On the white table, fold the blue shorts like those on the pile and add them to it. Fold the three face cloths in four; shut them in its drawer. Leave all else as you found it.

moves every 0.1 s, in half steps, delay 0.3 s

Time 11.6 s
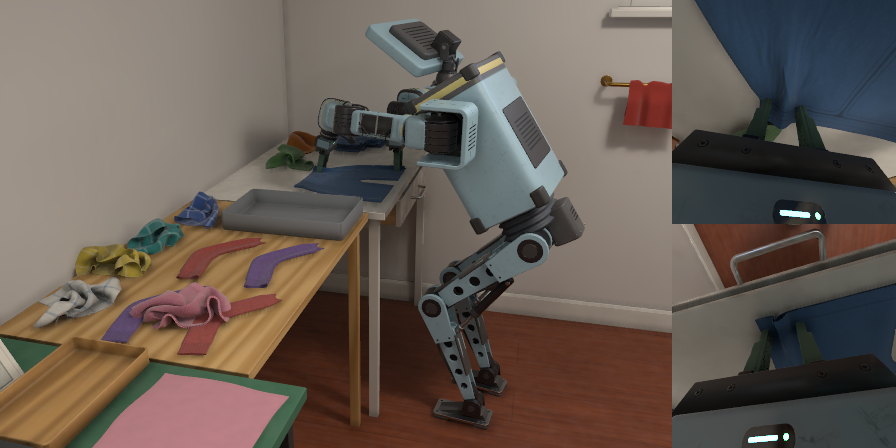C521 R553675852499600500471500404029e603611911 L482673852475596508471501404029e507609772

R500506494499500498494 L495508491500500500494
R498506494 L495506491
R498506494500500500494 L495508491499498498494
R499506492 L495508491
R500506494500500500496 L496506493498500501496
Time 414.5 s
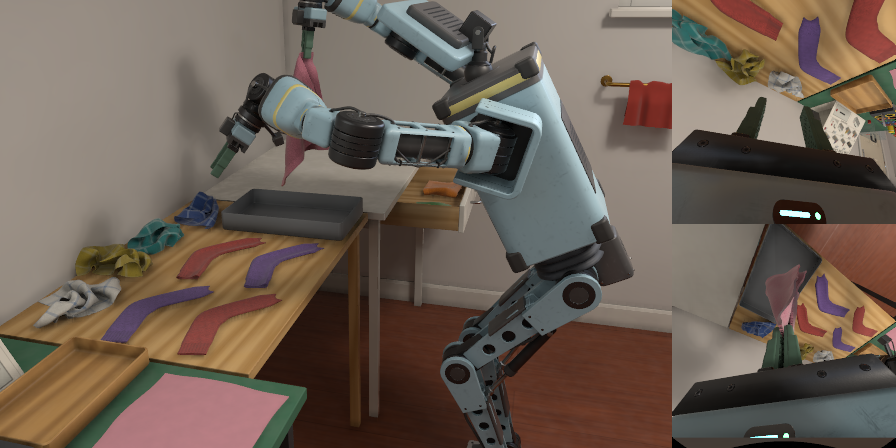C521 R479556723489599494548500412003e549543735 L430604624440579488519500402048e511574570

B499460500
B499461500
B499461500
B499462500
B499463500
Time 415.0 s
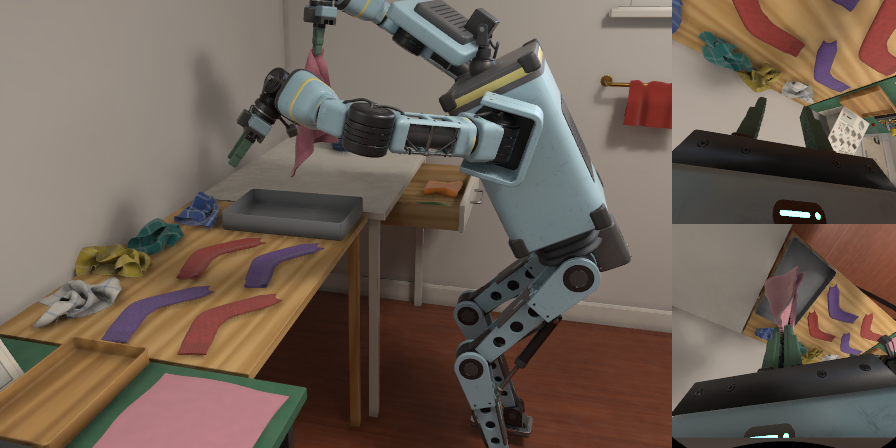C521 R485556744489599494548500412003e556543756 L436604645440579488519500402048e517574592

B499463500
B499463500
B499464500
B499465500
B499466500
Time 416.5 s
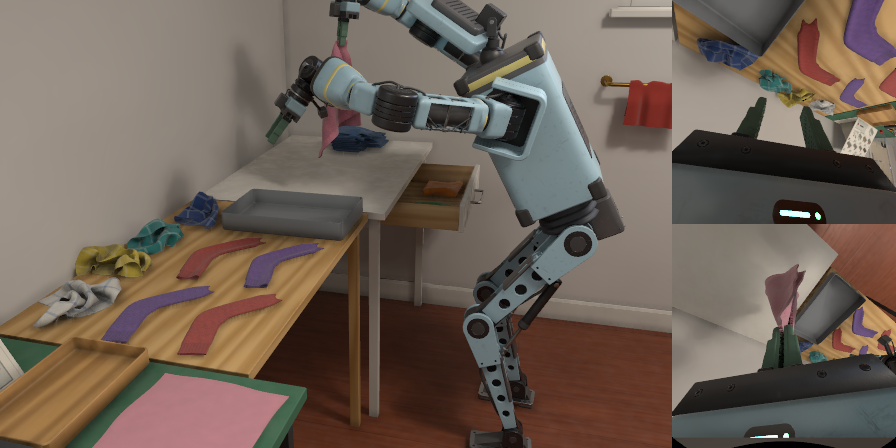C521 R502556797489599494548500412003e573543809 L453604697440579488519500402048e535574644

B499478500
B499479500
B500480500
B500481500
B499482500
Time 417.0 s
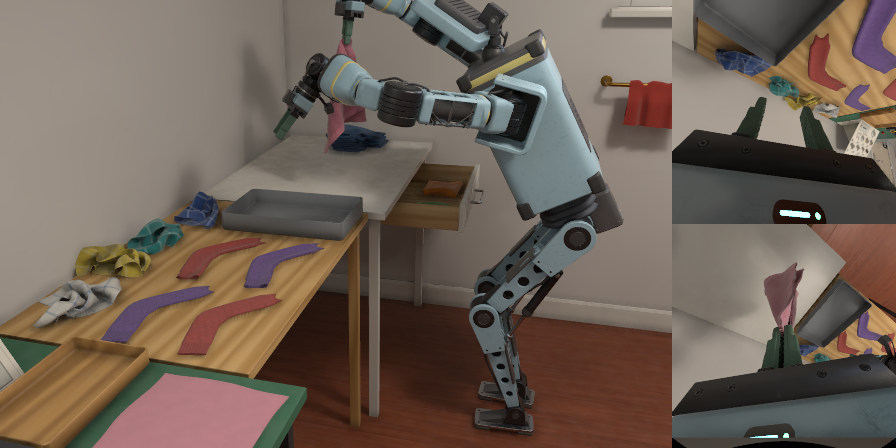C521 R506556810489599494548500412003e577543821 L457604710440579488519500402048e538574657

B499484500
B500485500
B500487500
B500488500
B500489500
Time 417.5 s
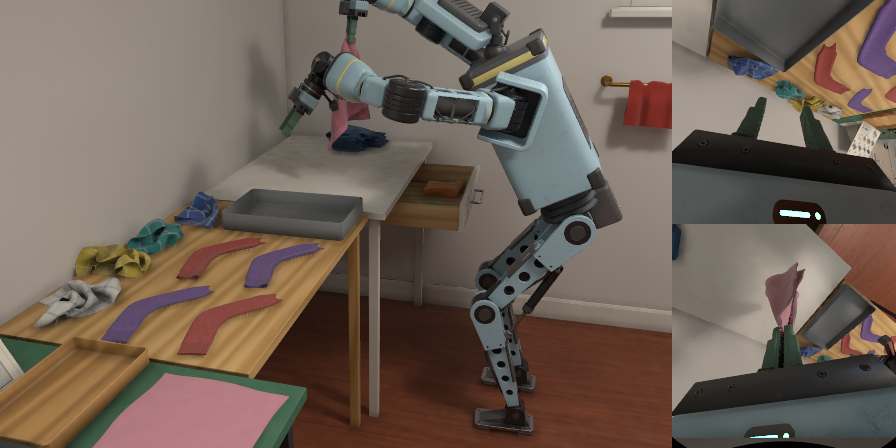C521 R509555819489599494548500412003e579543831 L460604719440579488519500402048e541574666

B500491500
B500493500
B500494500
B499495500
B499497500
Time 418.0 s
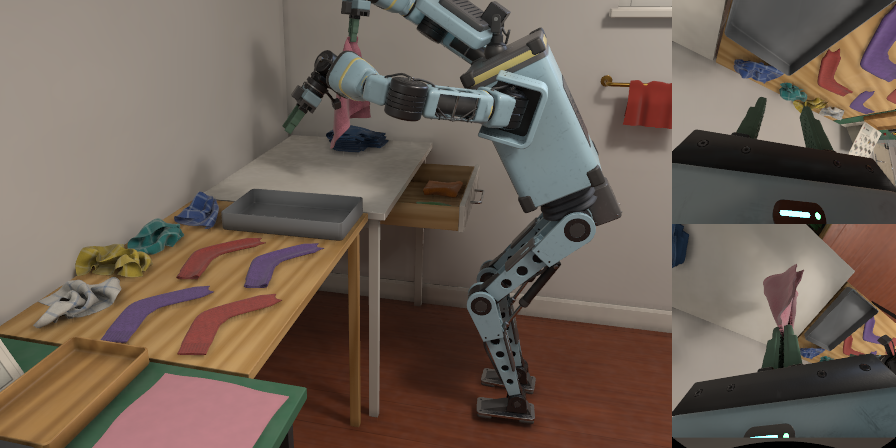C521 R511556824489599493548500412003e581543836 L462604725440579488519500402048e543574671

hold
hold
hold
hold
hold
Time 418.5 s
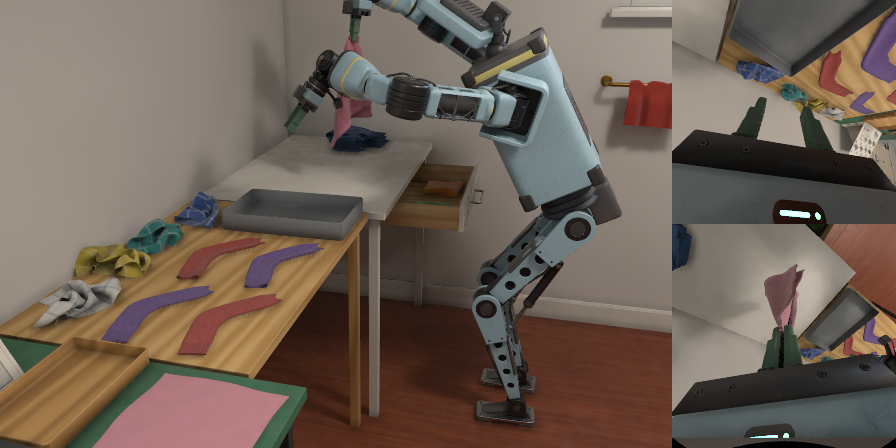C521 R511556825489599494548500412003e582543837 L462604726440579488519500402048e543574673

hold
hold
hold
hold
hold
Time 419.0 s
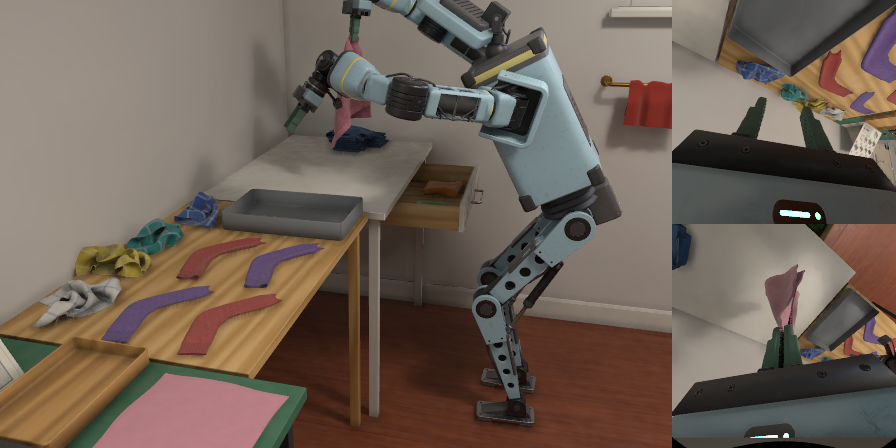C521 R511556825489599494548500412003e582543837 L462604726440579488519500402048e543574673

hold
hold
hold
hold
hold
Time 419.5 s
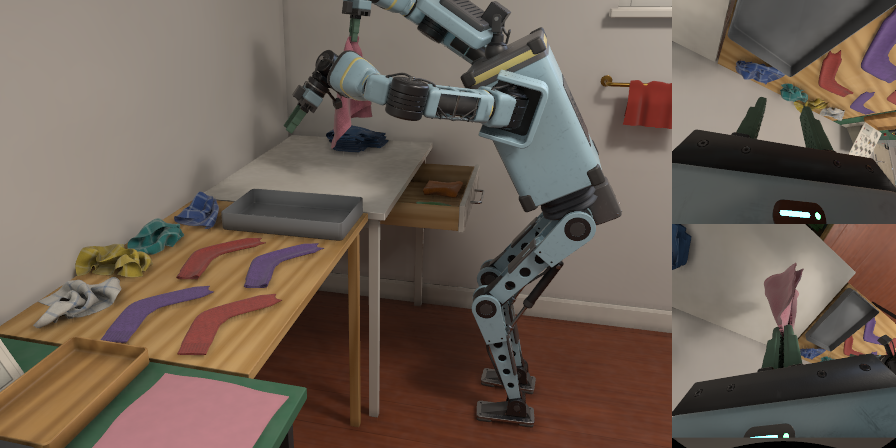C521 R511556825489599494548500412003e582543837 L462604726440579488519500402048e543574673

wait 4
R500502500500504500500 L504502505501508502500
R501502502500508500500 L508504510502514506500
R499504503500508500500 L510506511502518508500
R499504503500508500500 L513506513502520508500
R501504502499510498500 L513506515502520508500
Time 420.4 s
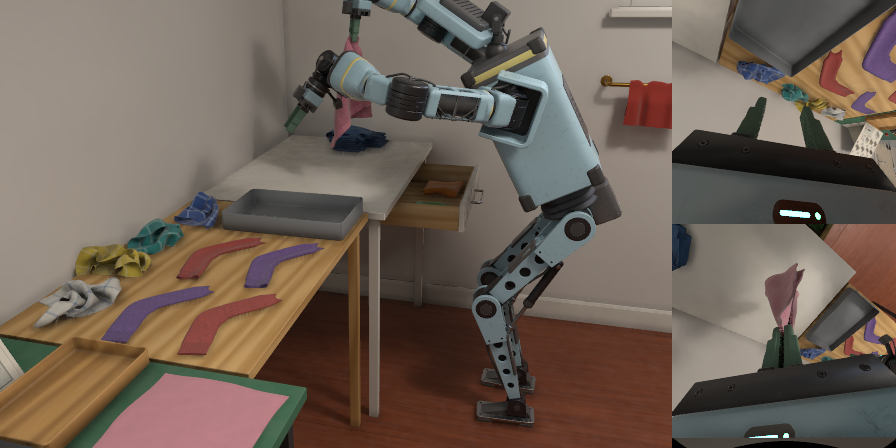C521 R511556825489599494546500411003e582543838 L463604727438578491515501401048e544575671

R501504504499512498500 L512506517502522508497
R499506504500512500500e503498516 L513506519504524507500
R499506504500512500500 L515506520504524507500
R501506504500514500500 L515508520503524510500
R501506502500514500500 L516508522503526510500
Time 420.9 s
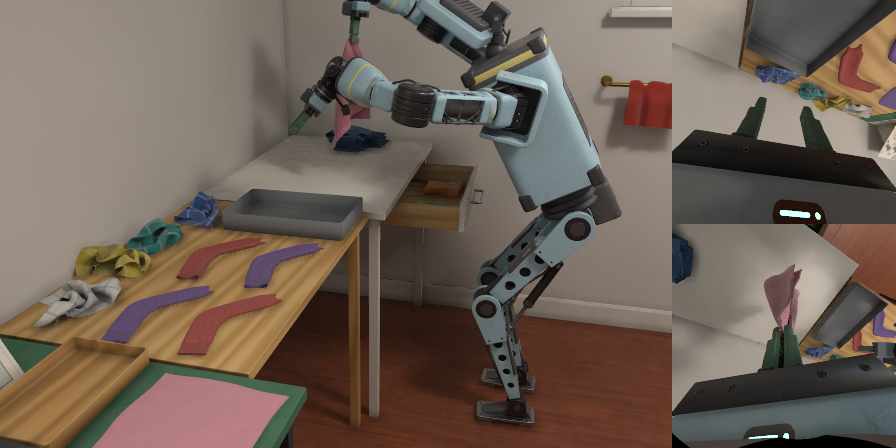C521 R511557826489599495537499407003e582544841 L466606731432573505496503400045e548579664

R499506504500514500500 L516508522503526510500
R499506504499514498500 L516508524505526509496
R499508504499514498500 L517506526505528509500
R501508504500516500500 L519506525503530510500e517506480
R501508504500516500500 L519508527504530511500e515508482
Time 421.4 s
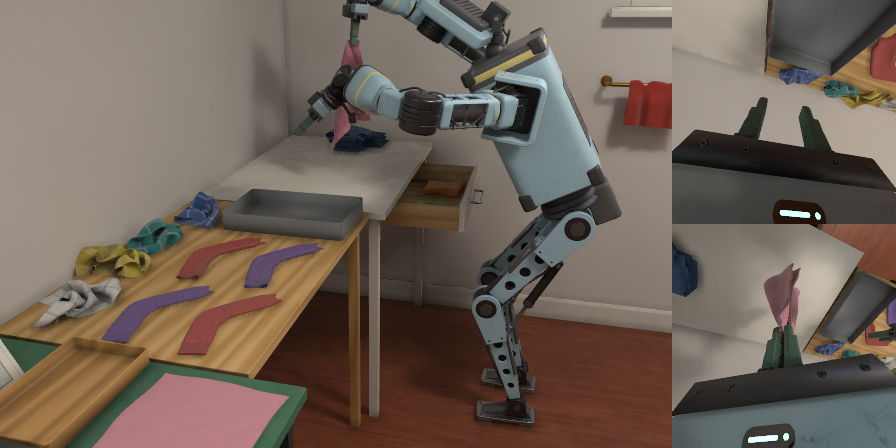C521 R511559827488599497525500403003e582544844 L471608737429567524472505404041e552582658

R499506504499516498500 L518506530504530511497e512510486
R499506504501516497500 L519508532503530510500e508510491
R499508504502516499500 L518510530505530509500e508512491
R501508504500516500500 L518510530506530511500e508512491
R502508506500516500500 L519508534506530511497e503506497
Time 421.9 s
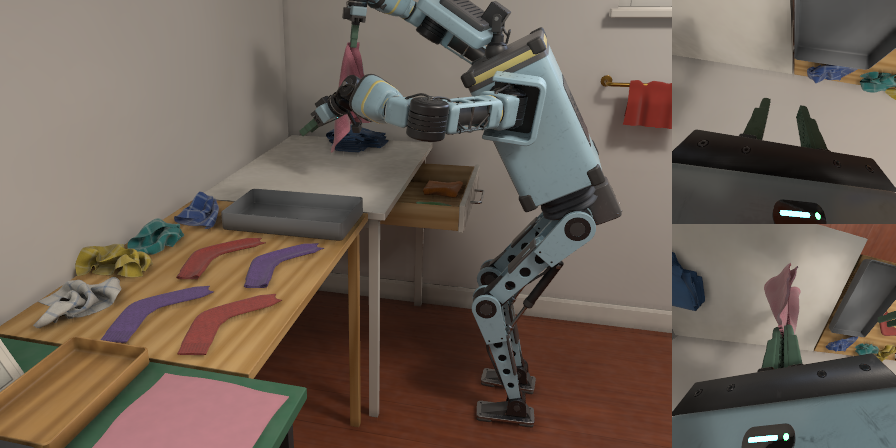C521 R511561828489599498511499401003e581545846 L476609744433558546446503416038e555585654

R501508504500516500500 L520508536507532508500
R501508504499516498500 L519508534509532508500
R501508504499516498500 L519508534513530506500
R500508506500516500500 L520506536514528504500
R500508506500516500500 L521506537514528504500
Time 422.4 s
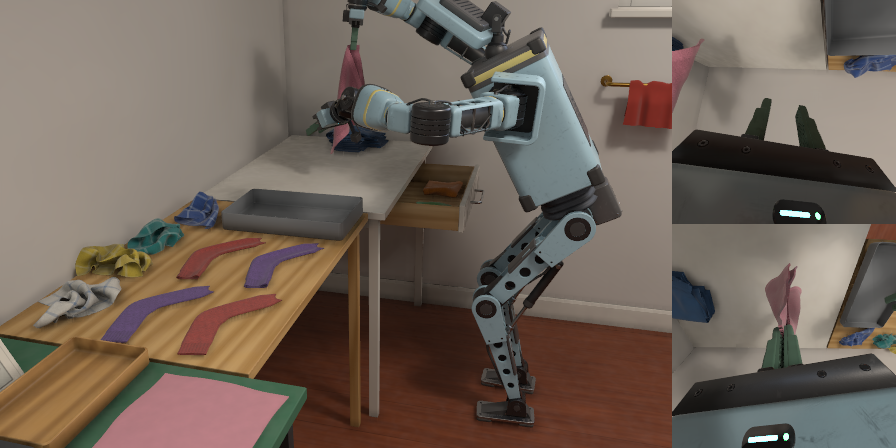C521 R511563829489599500496500400003e581546849 L481612753445550567423502436035e556587653

R501508504499516498500 L521506537514530504500
R501510504499516498500 L521508537516530503500
R501510504499516498500 L523506537516530503500
R502508506500514500500 L523506537514528504500
R502506506500514500500 L523504537514528504500
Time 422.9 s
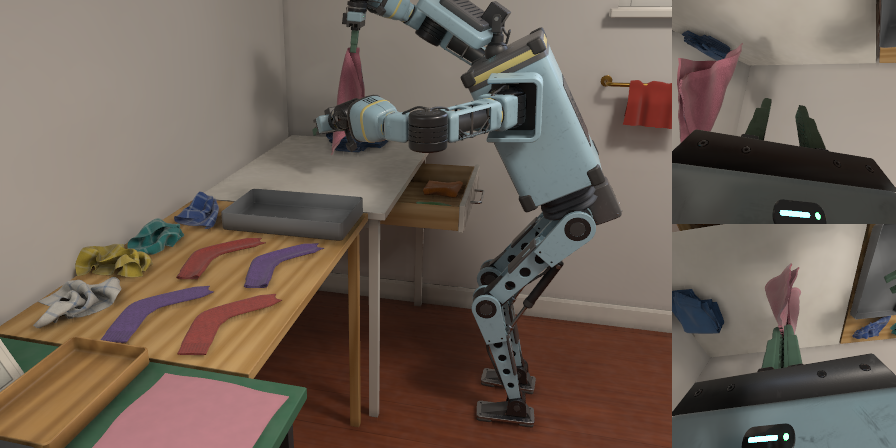C521 R512565831491600502480500402003e581548851 L486614763464538585409505459035e554595656

R502506506499516498500 L523504537513528502500
R501508504499516498500 L520506536513526502497
R501508502500514500500e503498510 L520506536514526504500e483534533
R503508503500514500500e506498511 L521506533514526504500
R504506505499514498500 L519504534511524503500
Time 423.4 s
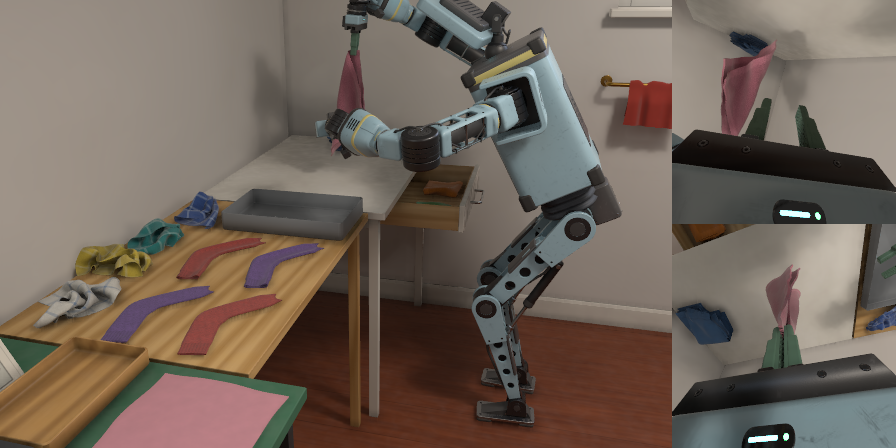C521 R512568832492600503466500406003e581549853 L492615773487525596401507485035e550607663

R502506506497512499500 L519504532511522503500
R501506504500512500500 L518504530511522503500e490542545
R501508504500512500500 L516506530511522503500e493546551
R501506504500510500500 L516504529509520501500e491534549
R501506504499510498500 L515504527509518501500e490520541
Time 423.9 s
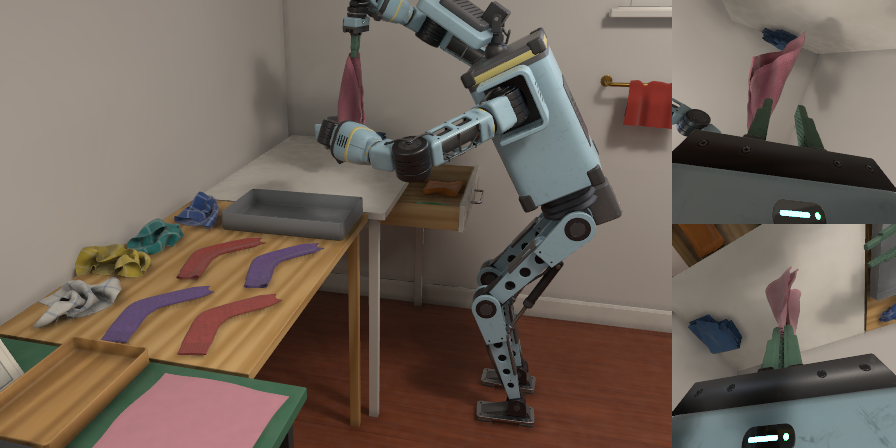C521 R513570833493600503455500411003e582549855 L498617782509513599400504509032e547617674

R501506502499510498500 L512504525509516501500e490516541
R501506502500508500500 L511502522507516502500e492516540
R501504502500506500500 L508502512504510501500
hold
hold
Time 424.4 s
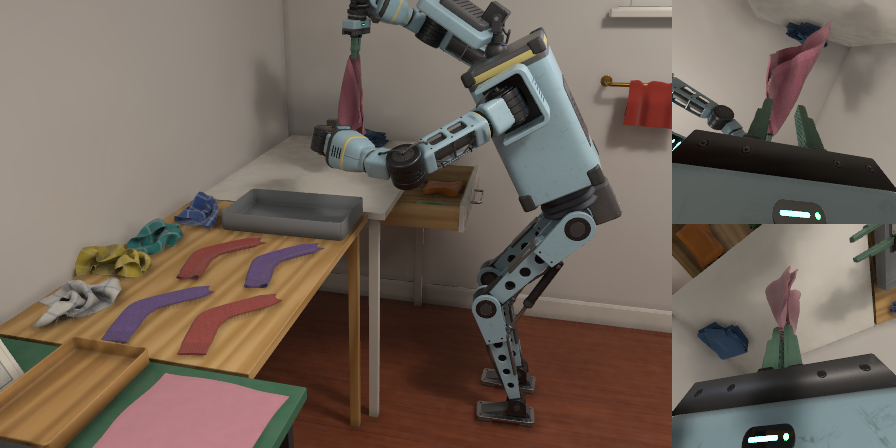C521 R513571834494600504447500415003e582550857 L502618789527505596404501527032e544623686

hold
hold
hold
hold
hold
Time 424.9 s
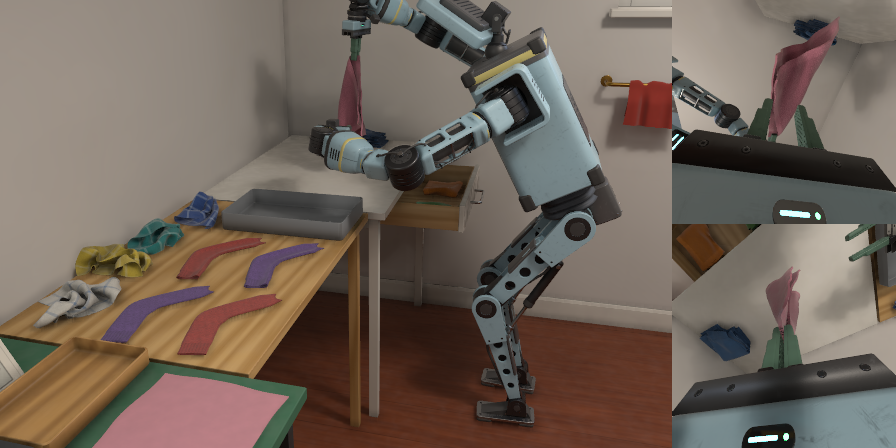C521 R513572834494600504445500416003e582550857 L502618790530503595404500530032e544624687

L507500515501500502497
L514498531501500502496
L521498544
L524498547
L526500548
L525498551500500500495e494498521
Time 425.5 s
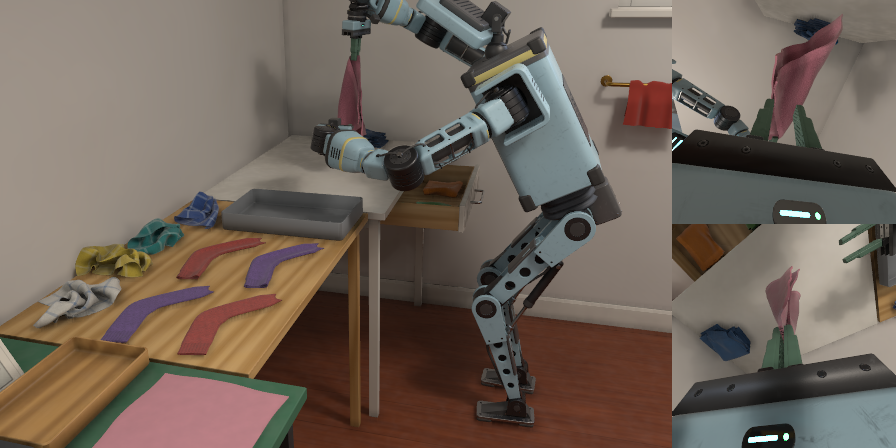C521 R513572834494600504445500416003e582550857 L505618796530503595404500530028e544625690

L525498551
L524498547
L522500541
L517498534
L511498520
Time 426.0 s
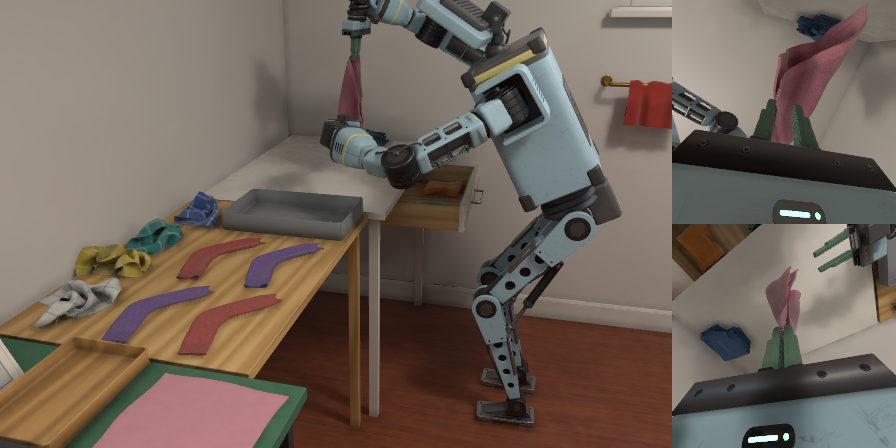C521 R513572834494600504445500416003e582550857 L512618810530503595405500530023e542626696

hold
L500500500
hold
hold
hold
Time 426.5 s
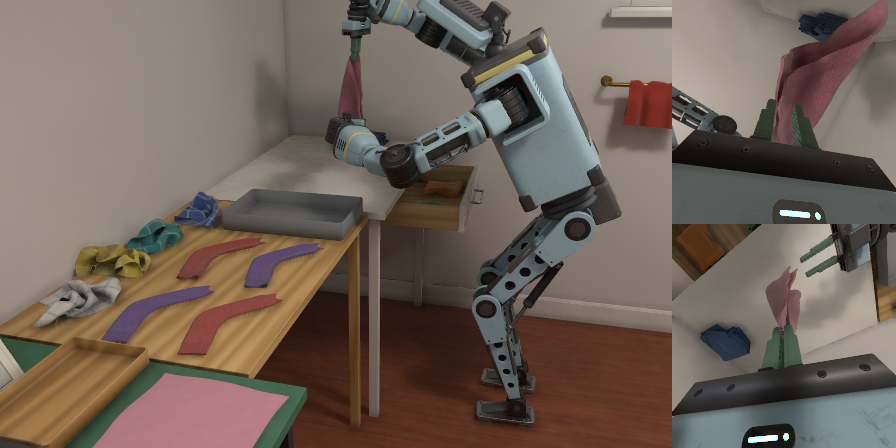C521 R513572834494600504445500416003e582550857 L514617814530503595404500530023e542626699

hold
L503504510
L507506521
L508506525
L505504522497498499500
L498502520
L492500520500500500500e494492521
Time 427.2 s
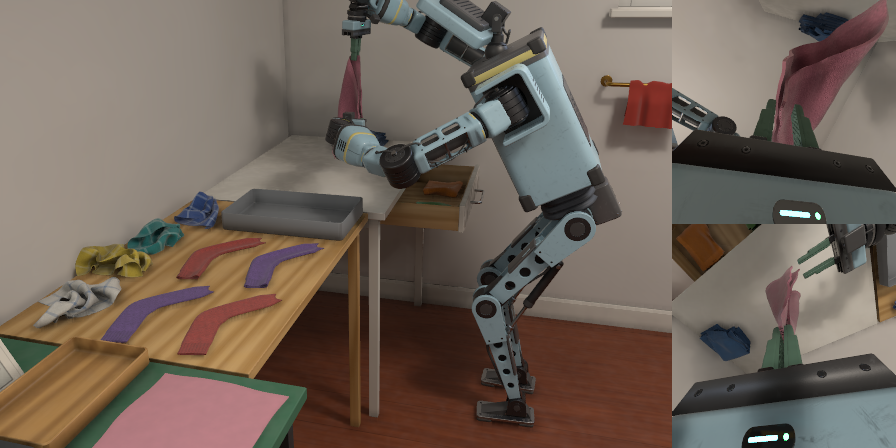C521 R513572834494600504445500416003e582550857 L515618817530503595405500530023e542627702

L490502522e493492523
L493500523
L496500514
hold
hold
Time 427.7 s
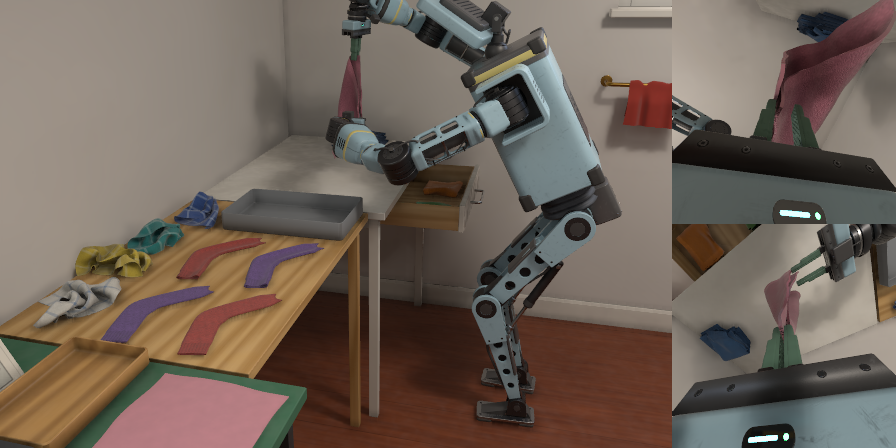C521 R513572834494600504445500416003e581550857 L514619823529504596404500529023e541626707

hold
hold
L500500500500500500477
hold
hold
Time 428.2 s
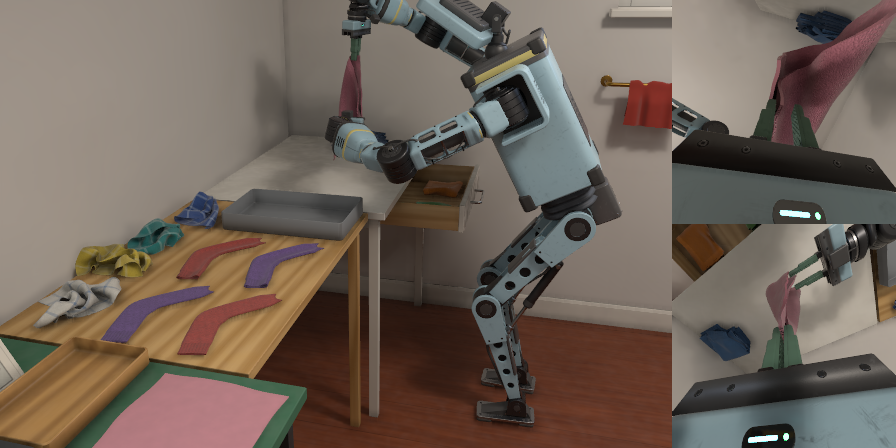C521 R513572834494600504445500416003e582550857 L514618824529504596404500529023e541626708

hold
hold
hold
hold
hold
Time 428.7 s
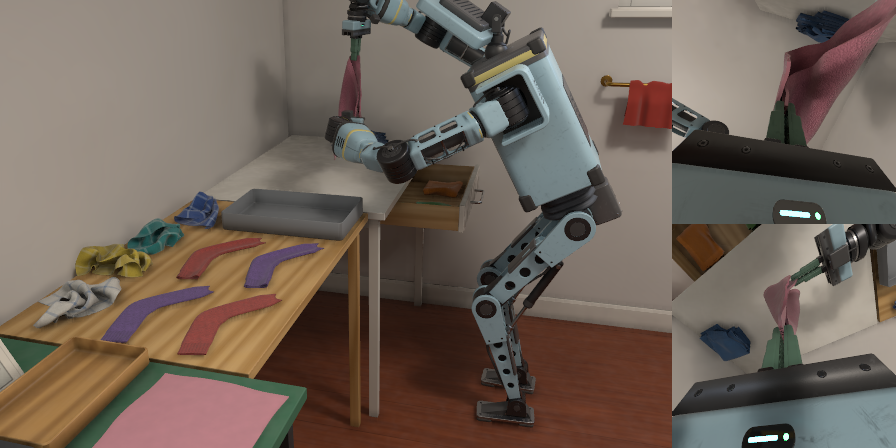C521 R513572834494600504445500416003e582550857 L514618824529504596404500529003e541626708

hold
hold
hold
hold
hold
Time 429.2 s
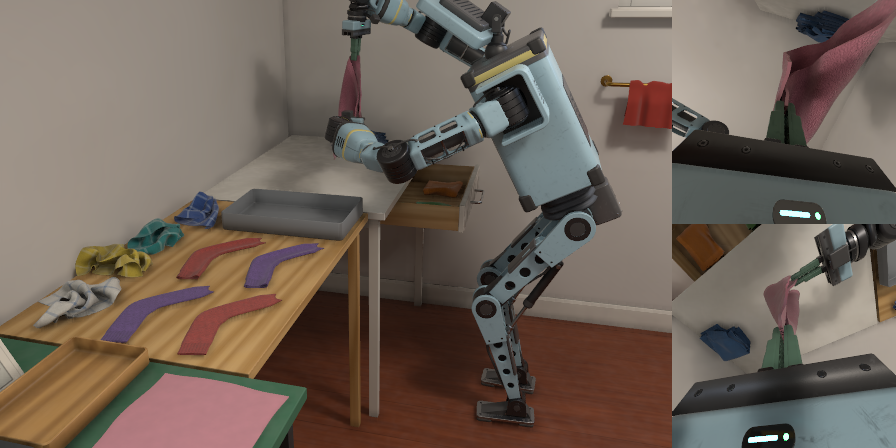C521 R513572834494600504445500416003e582550857 L514618824529504596404500529003e541626708

hold
hold
hold
hold
hold
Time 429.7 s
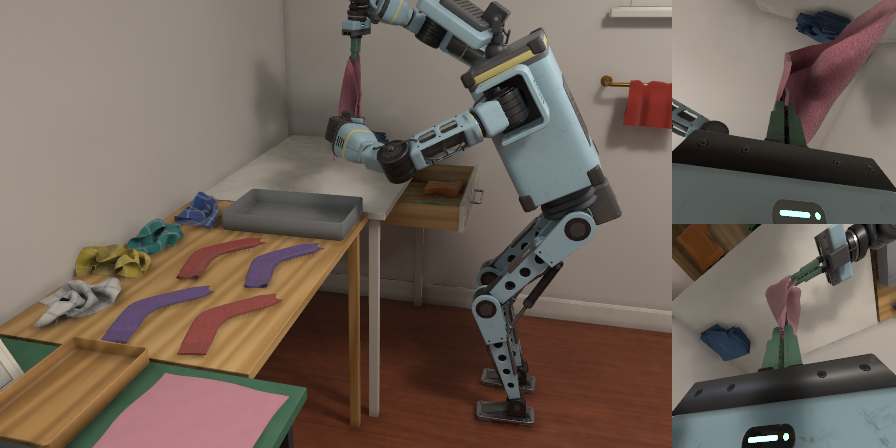C521 R513572834494600504445500416003e582550857 L514618824529504596404500529003e541626708

hold
hold
hold
hold
hold
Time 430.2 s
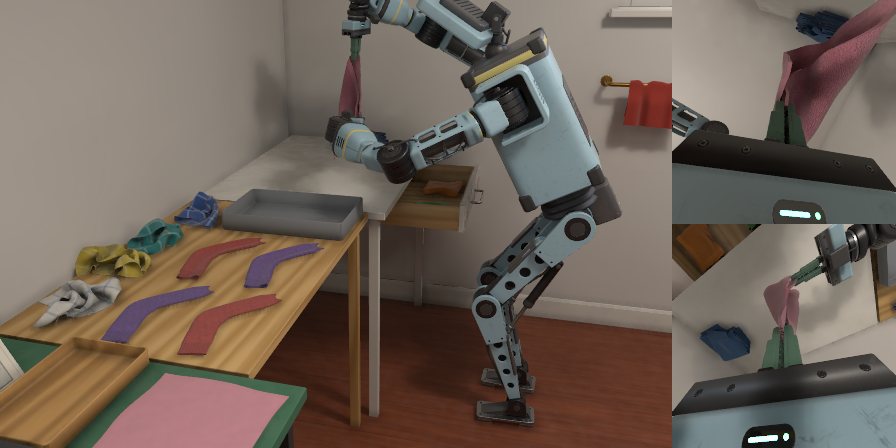C521 R513572834494600504445500416003e582550857 L514618824529504596404500529003e541626708

hold
hold
hold
hold
hold
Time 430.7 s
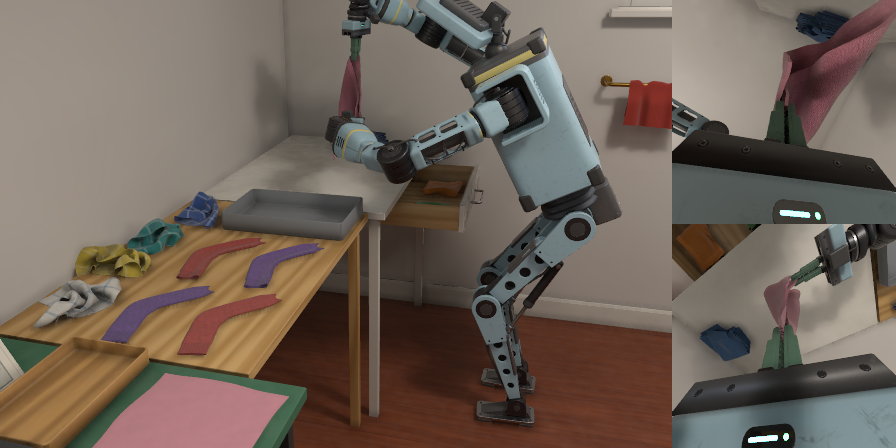C521 R513572834494600504445500416003e582550857 L514618824529504596404500529003e541626708

hold
hold
R501500504500492500500 L498502492496500501500
R502500506500484500500 L495502485490500503500
R502500508500482500500 L494500483487500504500
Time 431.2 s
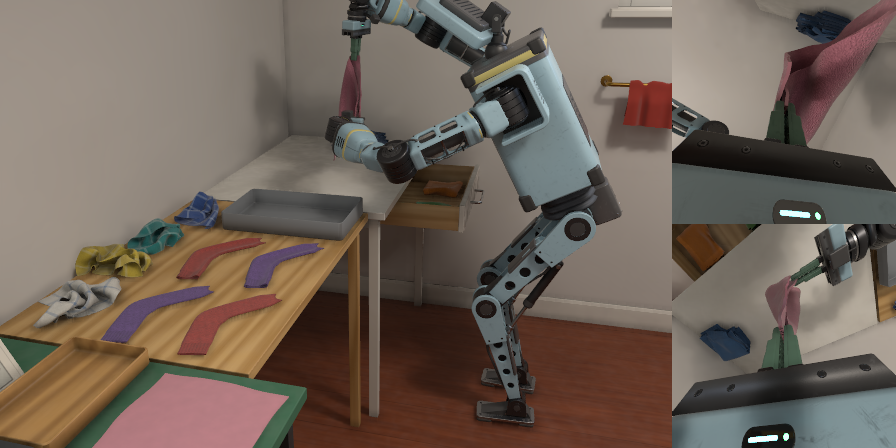C521 R513572834494600504445500416003e582550857 L514618824529504596404500529003e541626708

R502500506500480500500 L494498481487500504500
R502502506501478502500 L493500479487500504500
R502502508501476502500 L493498479485500505500
R503502510500474500500 L493498479483500506500
R503504510500474500500e509496514 L493498477482500504500
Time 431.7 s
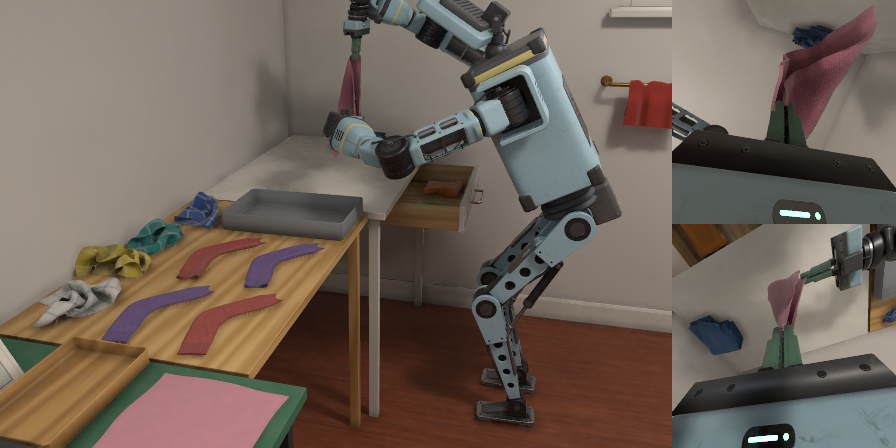C521 R514572836493600503461500408003e582551859 L512619820529515595404500529003e539620703

R502504508500472500500e513490513 L491498473482500504500
R503502510498472501500e509494514 L493496473483500506500
R503504510498472501500 L491496473481500506500
R504508511501470502500 L491496473481500506500e491456486
R502508512501470502500 L491496471481500506500
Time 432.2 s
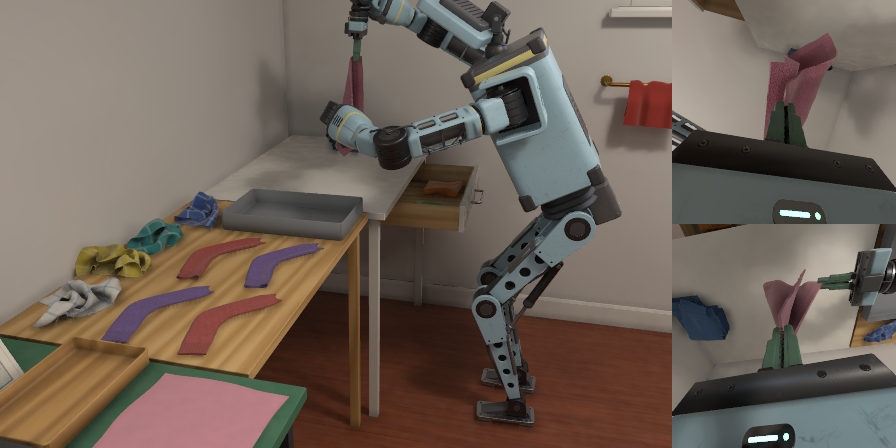C521 R514573838493600500486499401003e584550863 L510618813527532591404500529003e536611698

R504508511500470500500 L491492471480500504500
R504510511500468500500 L491492471478500505500
R504510511501468502500 L491492471479500507500
R503512510501468502500 L491490473479500507500
R502512508500468500500 L491488473479500507500
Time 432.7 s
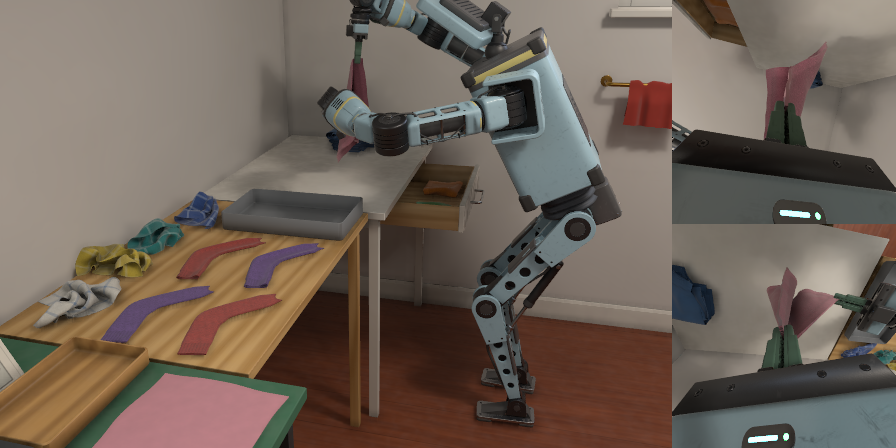C521 R515576841492600498515499401003e585553868 L508616806525549583404501528003e535601695

R502514506500468500500 L491486473478500505500
R501516504501468502500 L492486475478500505500
R501518504501468502500e507506515 L491484480479500507500
R503518503500468500500 L491482480479500507500
R503520503500470500500 L494480481479500507500
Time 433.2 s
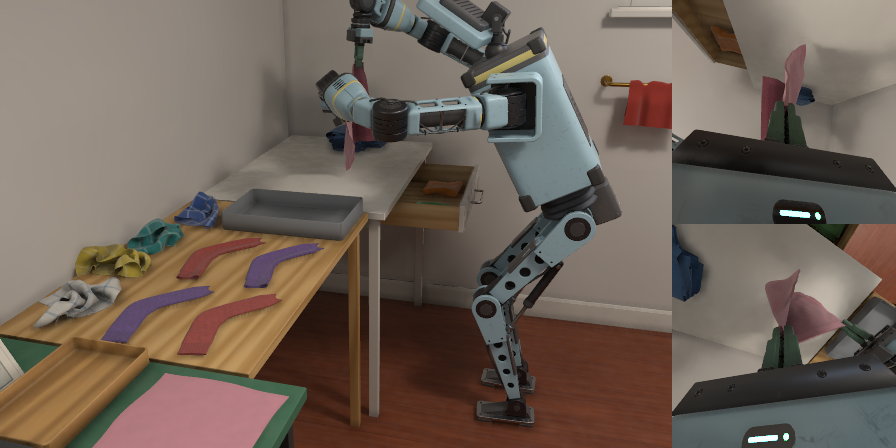C521 R516580843492600496545500411003e585556872 L506612799521566572404501528003e534591694

R501522502498470501500 L494480481479500507500
R500522500498470501500 L493480484481500506500
R502520499500470500500 L493480485480500504500e501464516
R501520497501470502500 L494480487480500504500e502464518
R501520497501470502500 L496480489483500506500e502464518
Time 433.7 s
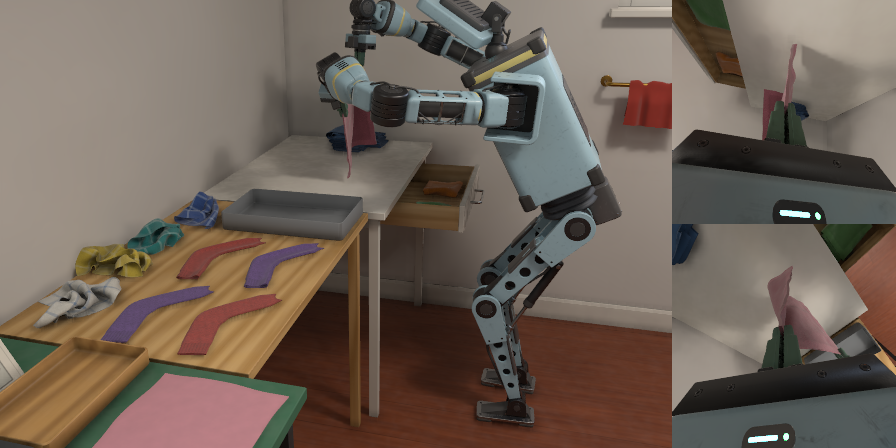C521 R516586844494600493569499427003e586560875 L504607794517580558404500528003e534582697

R499518498500472500500 L496482489483500506500
R499516496500474500500 L494482489483500506500
R501522496500474500500 L494486489484500503500
R501518496500476500500 L495482491485500505500
R500516494500478500500 L498484492485500505500
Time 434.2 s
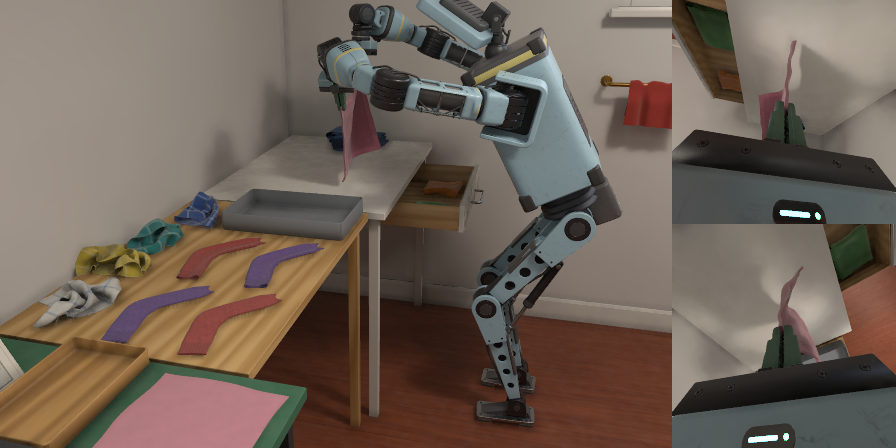C521 R517591843495600491586500449003e585563877 L502602790512589543404500528003e535572702

R500516494500478500500 L498484492487500504500
R498516494501480502500e501502502 L496486495489500504500
R499512496501484502500 L496488495489500504500
R499506498500490500500
hold
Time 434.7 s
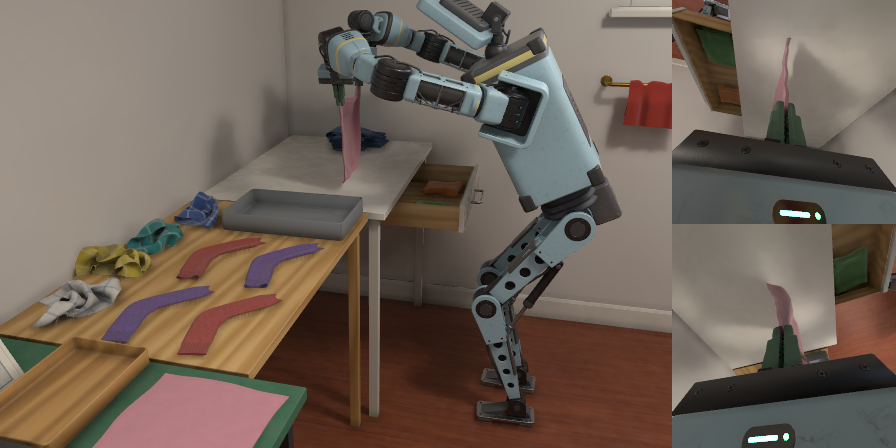C521 R516596841497599491595500468003e585566877 L501598788509595531404500527003e536567707

L499500498
hold
hold
hold
hold
